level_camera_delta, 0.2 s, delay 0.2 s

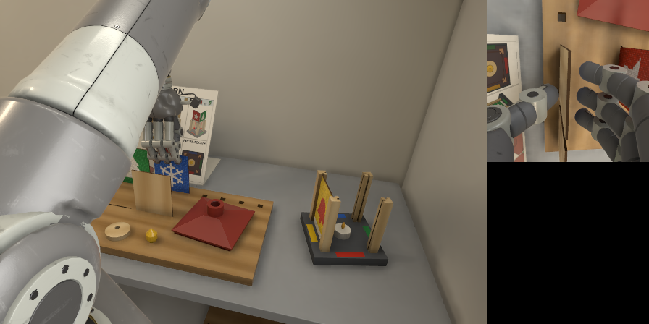R -180 397 789, 11 98 -14, -25 -11 -96, 20, tips 0 -23 176, 30 21 178, 0 20 178, -30 20 178. Camera 537, 2 46 89, 100 -5 0

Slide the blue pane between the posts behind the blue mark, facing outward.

R500501500500500500488t500506500i500495500m500494500r500494500
